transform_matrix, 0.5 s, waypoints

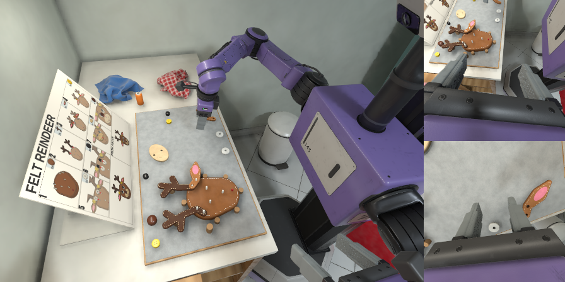R 446 -261 75, 13 -8 -99, -15 -99 6, 48. L 303 254 239, 17 -82 -55, -98 -8 -18, 94. Base. Camera 539 332 661, -15 -63 -76, -98 17 6
right matrix: 0.980 -0.155 0.126 0.446 -0.146 -0.986 -0.075 -0.261 0.136 0.055 -0.989 0.075; gripper: 0.048
left matrix: -0.100 -0.980 0.172 0.303 -0.572 -0.085 -0.816 0.254 0.814 -0.180 -0.552 0.239; gripper: 0.094
base: 0.000 0.000 0.000

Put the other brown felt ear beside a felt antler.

right matrix: 0.631 -0.758 0.168 0.429 -0.717 -0.652 -0.248 -0.344 0.297 0.036 -0.954 0.063
left matrix: -0.100 -0.980 0.173 0.303 -0.573 -0.085 -0.815 0.254 0.814 -0.180 -0.553 0.239
